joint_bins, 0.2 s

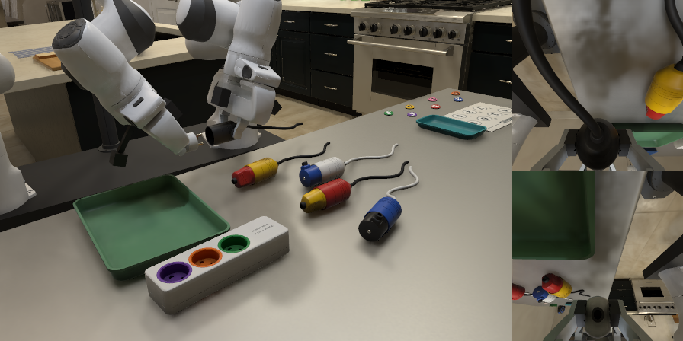R joints 20 10 13 128 49 34 -99, 527 -12 80, -2 54 -84, -100 -3 0, 23. L joints 25 1 -1 136 34 37 -90, 522 115 85, 1 -38 -93, 100 3 0, 40. Camera 1352 -289 400, -80 44 -41, 51 86 -6

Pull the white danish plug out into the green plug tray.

126 126 127 130 129 130 125 0 128 128 128 128 128 128 128 97
